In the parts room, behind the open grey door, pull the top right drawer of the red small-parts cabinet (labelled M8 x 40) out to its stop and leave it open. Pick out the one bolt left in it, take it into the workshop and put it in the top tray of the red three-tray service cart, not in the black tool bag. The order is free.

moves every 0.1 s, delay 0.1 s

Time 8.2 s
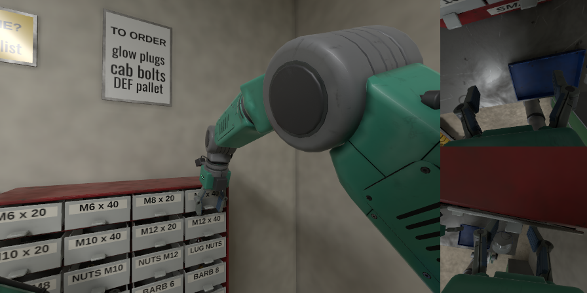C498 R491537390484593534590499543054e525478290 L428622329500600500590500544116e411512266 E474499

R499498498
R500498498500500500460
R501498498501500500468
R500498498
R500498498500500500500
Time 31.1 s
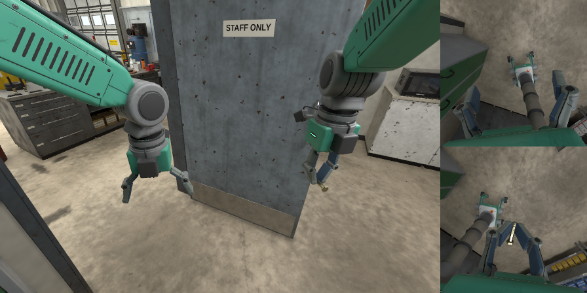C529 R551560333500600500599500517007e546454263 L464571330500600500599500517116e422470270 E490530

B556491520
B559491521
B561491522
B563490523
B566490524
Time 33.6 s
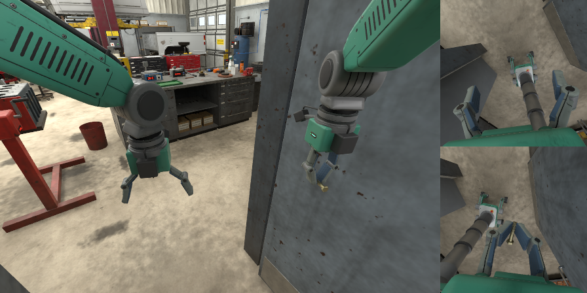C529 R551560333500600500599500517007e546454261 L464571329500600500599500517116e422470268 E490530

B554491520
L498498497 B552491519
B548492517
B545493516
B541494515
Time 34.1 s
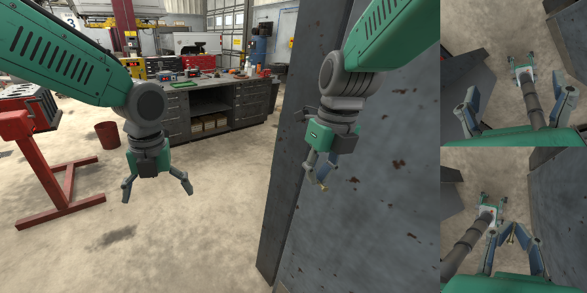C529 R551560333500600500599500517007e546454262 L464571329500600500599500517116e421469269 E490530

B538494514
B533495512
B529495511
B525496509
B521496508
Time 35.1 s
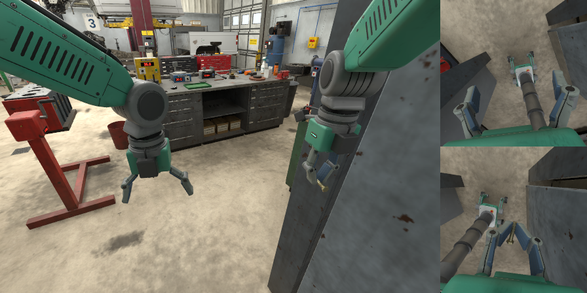C529 R551560333500600500599500517007e546454264 L464571329500600500599500517116e421469271 E490530

B505500501
B509499503
B513499504
B518499506
B522499507
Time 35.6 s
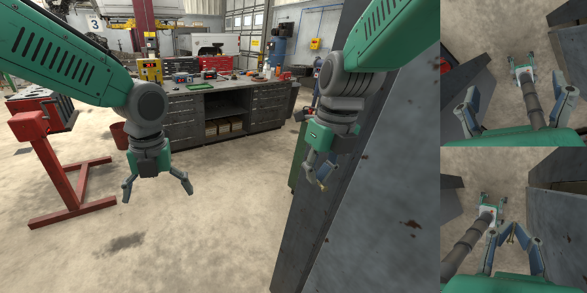C529 R551560333500600500599500517007e546454265 L464570330500600500599500517116e422470271 E490530

B526499508
B530499509
B534498511
B537498513
B541498514
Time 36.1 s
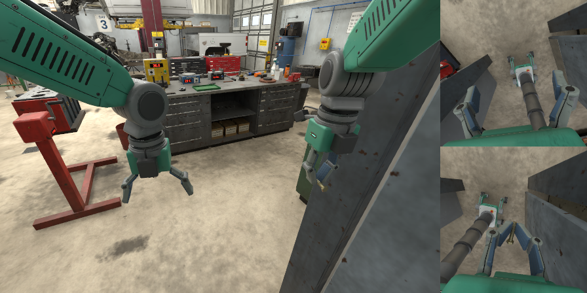C529 R551560333500600500599500517007e546454264 L464570330500600500599500517116e422470271 E490530

B545498514
B548498515
B551499517
B554498518
B557498518
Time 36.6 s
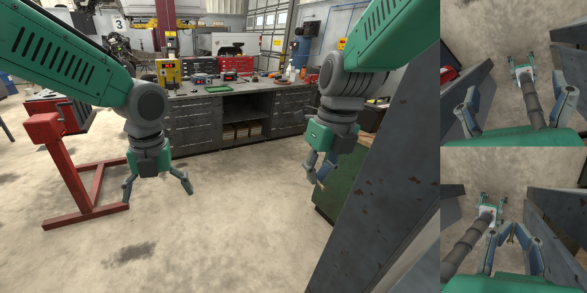C529 R551560333500600500599500517007e545454265 L464570330500600500599500517116e421470272 E490530

B560498519
B563498520
B565498521
B566498522
B568498523
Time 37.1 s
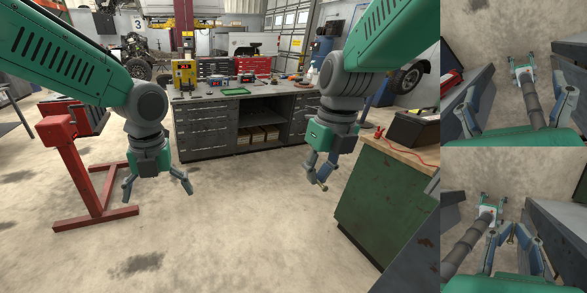C529 R551560333500600500599500517007e546454261 L464571329500600500599500517116e422470269 E490530

B570497523
B572497523
B574498524
B574498524
B575498524
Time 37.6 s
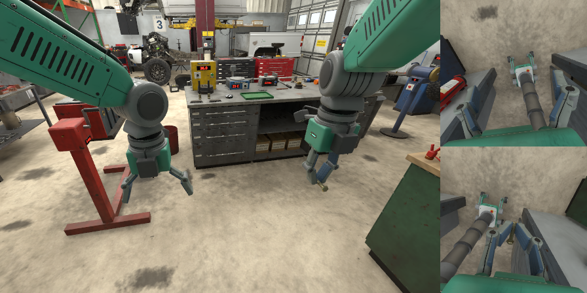C529 R551560333500600500599500517007e546454261 L464570329500600500599500517116e422470268 E490530

B575498524
B577498525
B577497525
B576497525
B575498525
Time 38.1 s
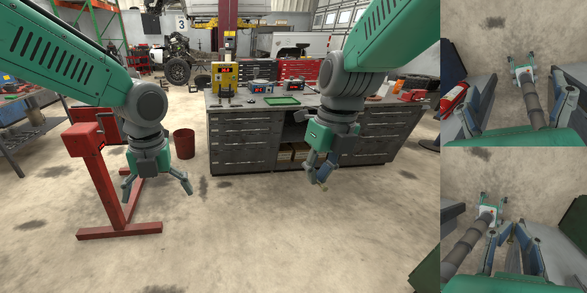C529 R551560333500600500599500517007e545454265 L464570329500600500599500517116e421470272 E490530

B574498524
B574498524
B574497524
B572498523
B570498522
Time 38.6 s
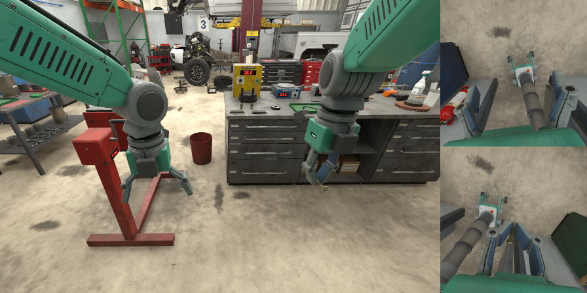C529 R551560333500600500599500517007e546454261 L464571329500600500599500517116e422470268 E490530

B569498522
B567497522
B564498521
B562498520
B560498520
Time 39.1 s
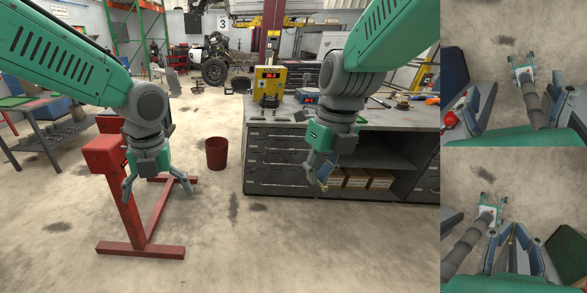C529 R551560333500600500599500517007e545454265 L464571329500600500599500517116e421470271 E490530

B558498519
B554498518
B551498516
B548498515
B544498514
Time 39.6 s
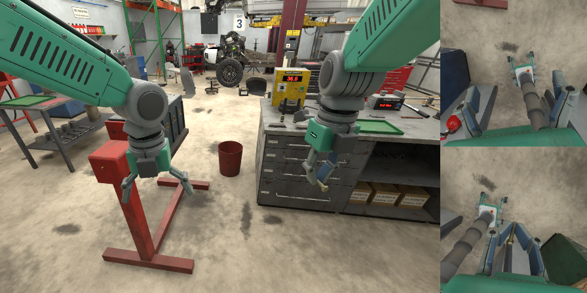C529 R551560333500600500599500517007e546454262 L464571329500600500599500517116e422470269 E490530

B540498514
B537499512
B534499511
B530499510
B526499509
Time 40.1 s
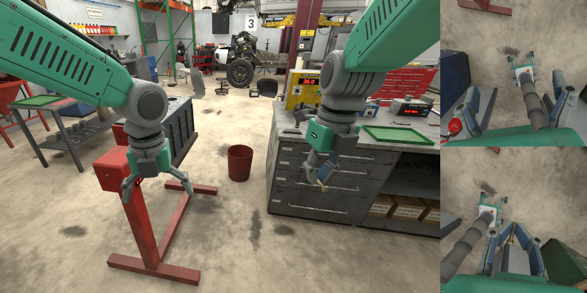C529 R551560333500600500599500517007e546454263 L464571329500600500599500517116e422470270 E490530

B521499507
B517499505
B514499504
B510499503
hold
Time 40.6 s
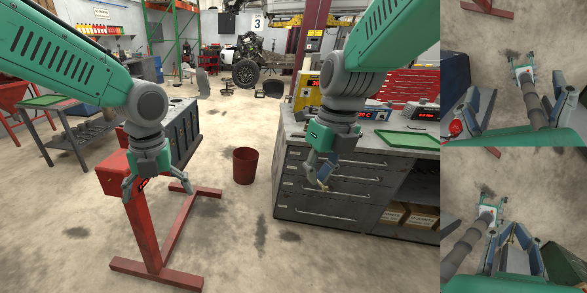C529 R551560333500600500599500517007e546454264 L464571329500600500599500517116e422470271 E490530

hold
hold
hold
hold
hold
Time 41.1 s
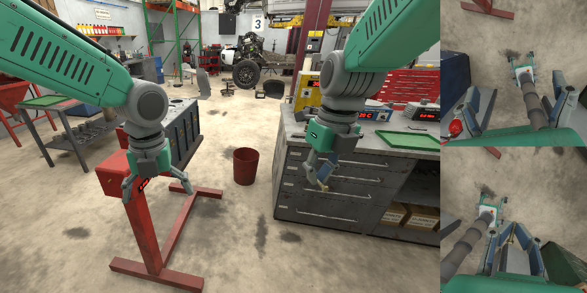C529 R551560333500600500599500517007e546454265 L464570329500600500599500517116e421470272 E490530

hold
hold
hold
B501500502
B506500507
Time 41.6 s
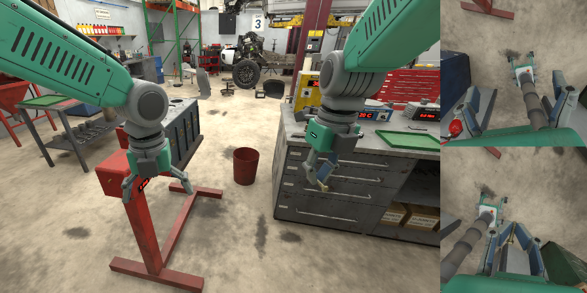C529 R551560333500600500599500517007e546454265 L464570329500600500599500517116e422470272 E490530

B514499515
B523499524
B530499532
B537499540
B544498548
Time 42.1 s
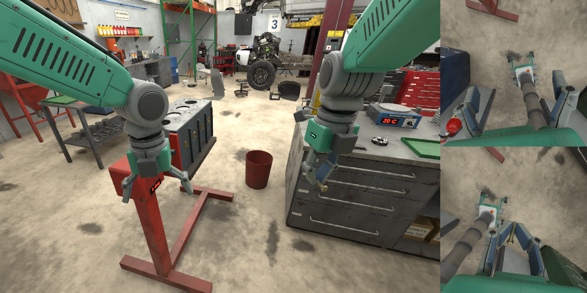C529 R551560333500600500599500517007e546454263 L464571330500600500599500517116e422470272 E490530

B550499554
B556499560
B560500566
B564500570
B567500574
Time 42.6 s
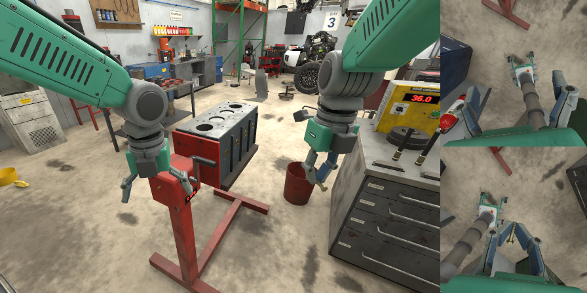C529 R551560333500600500599500517007e546454261 L463570330500600500599500517116e422470270 E490530

B570500576
B571500578
B572500578
B571500577
B570500576
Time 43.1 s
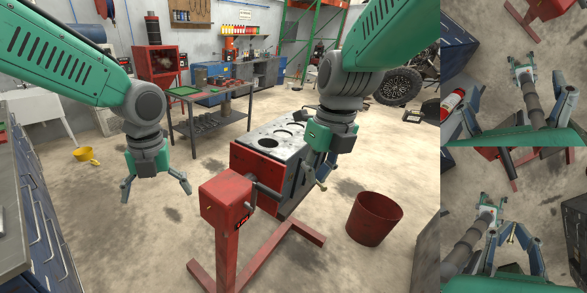C529 R550560333500600500599500517007e546454259 L463570329500600500599500517116e421470270 E490530

B567500574
B565500571
B561500566
B555499561
B550499555
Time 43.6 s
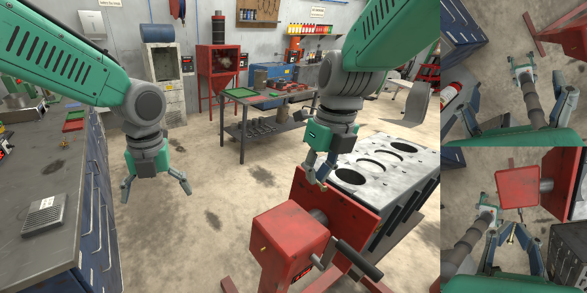C529 R550560333500600500599500517007e546454260 L463571329500600500599500517116e422469269 E490530

B544499548
B538499541
B530499534
B523499525
B515499517
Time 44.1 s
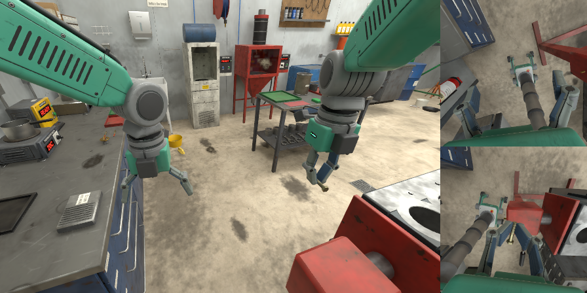C529 R551560332500600500599500517007e546454262 L464571329500600500599500517116e422469270 E490530

B507499508
B503500502
B505500500
B510500500
B515500501
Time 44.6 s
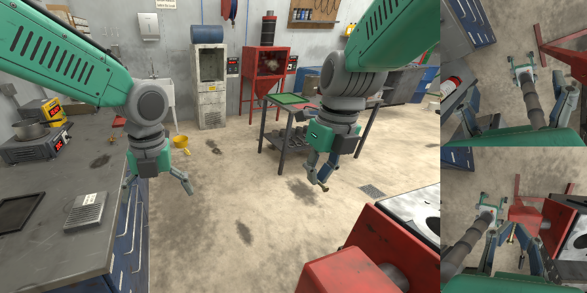C529 R551560333500600500599500517007e546454265 L464570329500600500599500517116e421470272 E490530

B521500501
B526500501
B531500502
B534500502
B539500502
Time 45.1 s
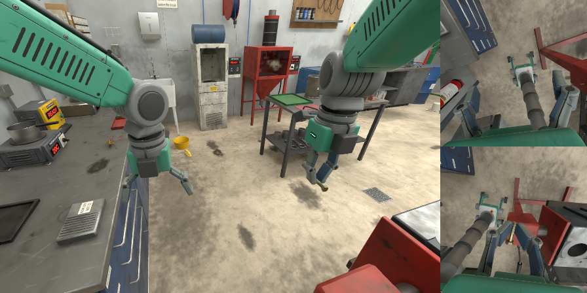C529 R551560333500600500599500517007e546454266 L464571330500600500599500517116e421470272 E490530

B543500503
B547499503
B551499503
B555500503
B559500503
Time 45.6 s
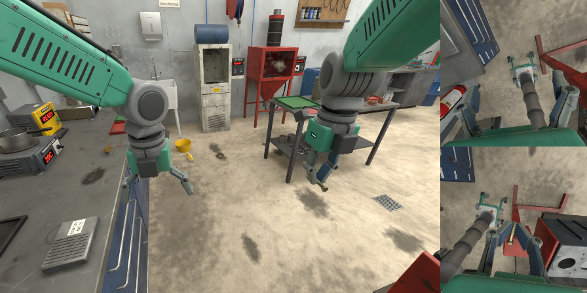C529 R551560333500600500599500517007e546454263 L464571330500600500599500517116e422470269 E490530

B562500504
B564500504
B566500504
B569500504
B571500504
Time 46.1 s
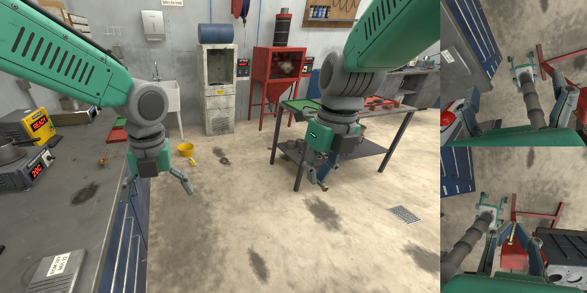C529 R551560333500600500599500517007e546454262 L464571329500600500599500517116e422470268 E490530

B572500504
B573499504
B575499504
B575500505
B575500505
